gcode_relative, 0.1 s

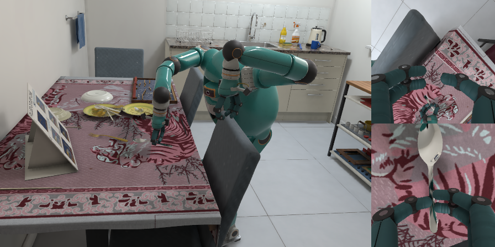R 521 159 55, 4 -11 -99, -65 -76 6, 1, tips 0 -11 129, 12 7 130, -12 8 130. L 401 498 288, 0 0 -100, 94 34 0, 21, tips 0 20 130, 12 -18 130, -12 -18 130. Base. Camera 1019 1343 690, -44 -81 -38, -89 45 6

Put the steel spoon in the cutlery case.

T1 G91 G1 X-5.1 Y-11.7 Z3.6 A0.2 B0.1 C0.2 S0.0
T2 G91 G1 X0.0 Y0.0 Z0.0 A0.0 B0.0 C0.0 S21.5
